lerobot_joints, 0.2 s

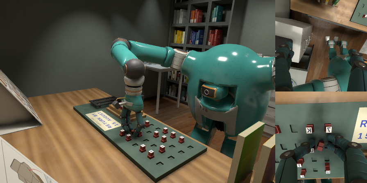R joints 118 66 -88 101 -81 80 -19, 528 -179 36, 0 -1 -100, -19 -98 1, 26, tips 0 -22 146, 12 21 146, -12 21 147. L joints 150 97 -72 118 -46 115 -25, 329 277 321, 0 -1 -100, -1 -100 1, 126, tips 0 75 145, 12 -74 147, -12 -74 147. Torso joints 366. Base. Camera 1002 219 376, -75 -60 -29, -63 77 4
{"right_j1.pos": 118.1, "right_j2.pos": 65.9, "right_j3.pos": -88.2, "right_j4.pos": 100.8, "right_j5.pos": -81.3, "right_j6.pos": 79.8, "right_j7.pos": -19.3, "right_grip.pos": 21, "right_thumb_x.pos": 0.0, "right_thumb_y.pos": -22.4, "right_thumb_z.pos": 145.7, "right_index_x.pos": 11.5, "right_index_y.pos": 20.5, "right_index_z.pos": 146.4, "right_middle_x.pos": -11.5, "right_middle_y.pos": 20.7, "right_middle_z.pos": 146.8, "left_j1.pos": 149.9, "left_j2.pos": 96.5, "left_j3.pos": -72.1, "left_j4.pos": 118.0, "left_j5.pos": -46.3, "left_j6.pos": 114.9, "left_j7.pos": -25.5, "left_grip.pos": 100, "left_thumb_x.pos": 0.0, "left_thumb_y.pos": 75.1, "left_thumb_z.pos": 145.4, "left_index_x.pos": 11.5, "left_index_y.pos": -74.0, "left_index_z.pos": 146.5, "left_middle_x.pos": -11.5, "left_middle_y.pos": -74.1, "left_middle_z.pos": 146.5, "t1.pos": 366.1, "forward.pos": 0.0, "left.pos": 0.0, "turn_left.pos": 0.0}

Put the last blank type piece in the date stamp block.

{"right_j1.pos": 117.7, "right_j2.pos": 65.8, "right_j3.pos": -88.3, "right_j4.pos": 100.8, "right_j5.pos": -81.6, "right_j6.pos": 79.4, "right_j7.pos": -19.2, "right_grip.pos": 21, "right_thumb_x.pos": 0.0, "right_thumb_y.pos": -22.5, "right_thumb_z.pos": 145.6, "right_index_x.pos": 11.5, "right_index_y.pos": 20.6, "right_index_z.pos": 146.7, "right_middle_x.pos": -11.5, "right_middle_y.pos": 20.8, "right_middle_z.pos": 146.8, "left_j1.pos": 149.9, "left_j2.pos": 96.6, "left_j3.pos": -72.1, "left_j4.pos": 118.0, "left_j5.pos": -46.3, "left_j6.pos": 114.9, "left_j7.pos": -25.5, "left_grip.pos": 100, "left_thumb_x.pos": 0.0, "left_thumb_y.pos": 75.2, "left_thumb_z.pos": 145.4, "left_index_x.pos": 11.5, "left_index_y.pos": -74.0, "left_index_z.pos": 146.5, "left_middle_x.pos": -11.5, "left_middle_y.pos": -74.1, "left_middle_z.pos": 146.5, "t1.pos": 366.2, "forward.pos": 0.1, "left.pos": 0.0, "turn_left.pos": 0.0}
